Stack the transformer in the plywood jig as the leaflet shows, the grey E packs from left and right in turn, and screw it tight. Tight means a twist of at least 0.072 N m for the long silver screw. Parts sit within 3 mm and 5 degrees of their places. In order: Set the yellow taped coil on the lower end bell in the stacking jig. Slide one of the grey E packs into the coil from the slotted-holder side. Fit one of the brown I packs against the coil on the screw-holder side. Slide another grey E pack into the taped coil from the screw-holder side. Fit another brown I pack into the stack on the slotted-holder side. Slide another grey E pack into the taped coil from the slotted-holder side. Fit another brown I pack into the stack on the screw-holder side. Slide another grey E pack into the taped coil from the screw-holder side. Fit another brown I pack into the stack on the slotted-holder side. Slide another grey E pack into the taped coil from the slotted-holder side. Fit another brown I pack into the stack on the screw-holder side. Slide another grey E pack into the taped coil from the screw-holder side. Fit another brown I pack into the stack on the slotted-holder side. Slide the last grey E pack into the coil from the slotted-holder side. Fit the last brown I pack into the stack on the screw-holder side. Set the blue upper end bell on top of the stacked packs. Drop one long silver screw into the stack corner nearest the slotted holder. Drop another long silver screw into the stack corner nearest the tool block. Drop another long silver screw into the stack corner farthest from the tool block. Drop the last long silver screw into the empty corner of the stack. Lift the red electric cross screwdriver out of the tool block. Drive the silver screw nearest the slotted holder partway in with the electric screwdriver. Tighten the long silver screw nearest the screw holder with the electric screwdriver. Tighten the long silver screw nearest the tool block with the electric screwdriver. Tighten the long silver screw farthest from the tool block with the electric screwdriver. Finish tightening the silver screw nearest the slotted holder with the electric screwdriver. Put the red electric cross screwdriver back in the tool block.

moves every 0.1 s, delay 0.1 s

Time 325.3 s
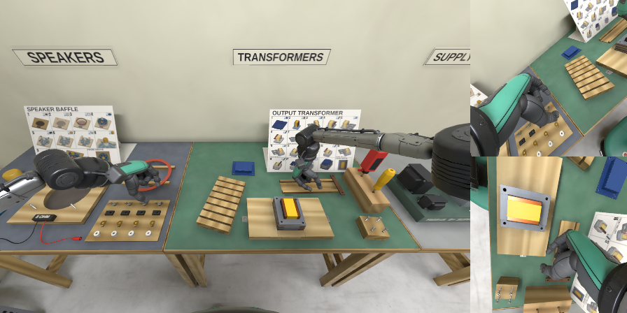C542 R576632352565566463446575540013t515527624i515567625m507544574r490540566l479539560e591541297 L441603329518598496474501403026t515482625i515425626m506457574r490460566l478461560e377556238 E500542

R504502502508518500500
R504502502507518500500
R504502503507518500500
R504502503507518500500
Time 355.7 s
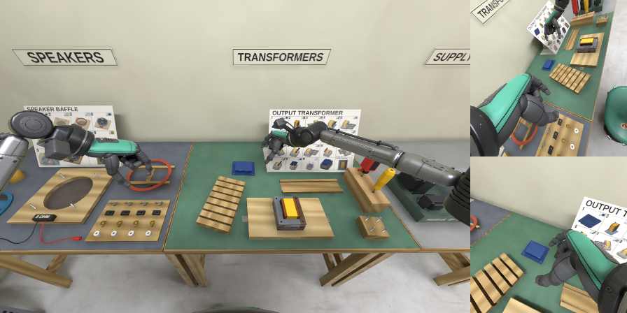C542 R531613381453588498494499600052t515501624i515592625m506544574r490541566l479539560e601553288 L436589330512598488429500430026t515482625i515425626m506457574r490460566l478461560e390578249 E500542

R499504500e499510499 L500504500e498502499
R500511500e498525497 L500511500e496507499
R500520499499500500500e498537495 L500519500e495514499
R500525499e498541496 L501523500e495518499
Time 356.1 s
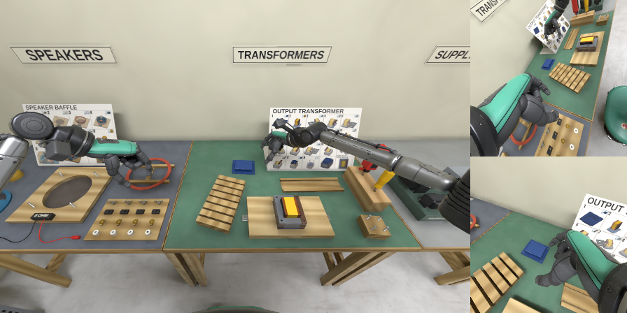C543 R531614381453588498494500600052t515501624i515592625m506544574r490541566l479539560e600558287 L436590330512598488429500429026t515482625i515425626m506457574r490460566l478461560e389577248 E500542

R500528500e497541496 L501526500e496519498
R500524500e498536497 L500523500e496518499
R500521500e499532498 L499521500e497518500
R500520500500500500500e499531499 L500520500e497519500
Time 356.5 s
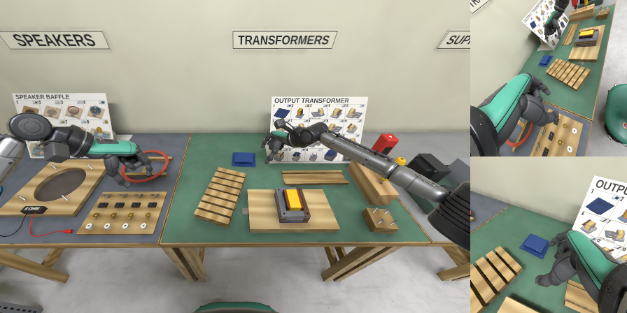C544 R531615378453588497495500600052t515501624i515592625m506544574r490541566l479539560e599564283 L436590328512598487429500429026t515482625i515425626m506457574r490460566l478461560e388575245 E500542

R500521499e499531499 L500521500e497519500
R500519500e500530499 L500519500e497518501
R500519500e499531499 L500519500e497518501
R499519500e498532499 L500519500e497518501
